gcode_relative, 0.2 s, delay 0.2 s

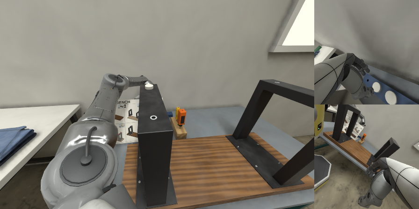R 336 -455 1012, 0 0 -100, 59 81 0, 68, tips 12 8 134, 24 93 135, 7 93 135, -12 94 131. L 584 732 771, -2 -5 -100, 33 -94 4, 45, tips 14 -20 134, 26 -81 136, 7 -81 135, -11 -43 71. Base. Head 45 30. Camera 117 64 1262, 61 61 -50, 71 -71 0

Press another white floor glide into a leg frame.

T1 G91 G1 X0.0 Y0.0 Z0.0 A0.0 B0.0 C0.0 S68.4
T2 G91 G1 X-1.7 Y-3.3 Z-23.5 A-0.2 B0.2 C0.0 S45.0
